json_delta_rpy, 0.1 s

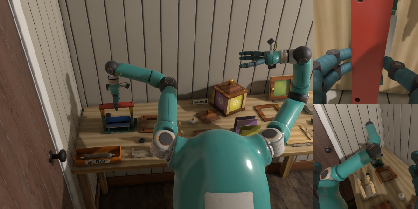R 311 -123 1294, 22 96 -19, 96 -25 -16, 126, tips 0 -75 146, 12 74 147, -12 74 147. L 491 483 954, 4 1 -100, -100 -8 -4, 40, tips 0 32 145, 12 -26 147, -12 -26 147. Base. Camera -822 247 1878, 81 1 -58, -1 -100 -3

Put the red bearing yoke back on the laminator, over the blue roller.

{"left": {"position": {"x": 0.9, "y": -0.7, "z": -5.1}, "grip": 0.20}}
